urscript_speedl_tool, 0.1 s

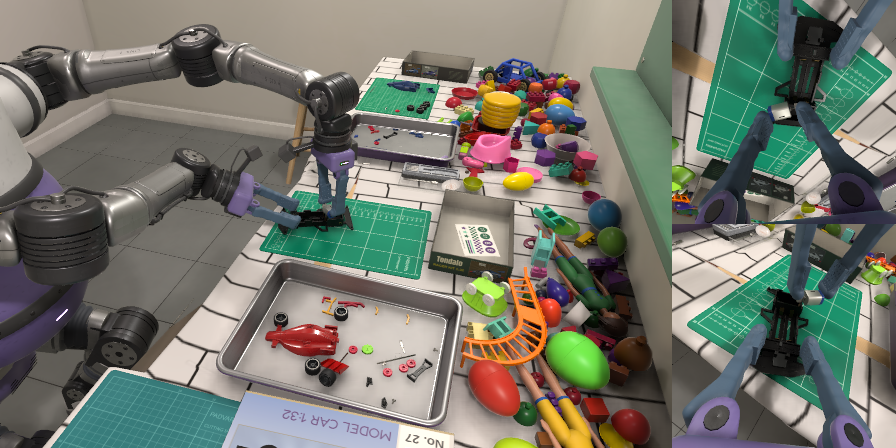R -79 546 799, 88 47 9, 10 0 -99, 44. L 1 511 785, 1 100 0, -49 1 87, 31. Camera 573, 1 58 81, 100 -2 0

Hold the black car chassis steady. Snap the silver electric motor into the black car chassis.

speedl(in_tool([0.000, -0.001, 0.000, 0.00, 0.00, 0.00]), a=5) # right
rq_move(188) # right
speedl(in_tool([-0.035, 0.058, 0.012, 0.05, 0.01, 1.20]), a=5) # left
rq_move(178) # left
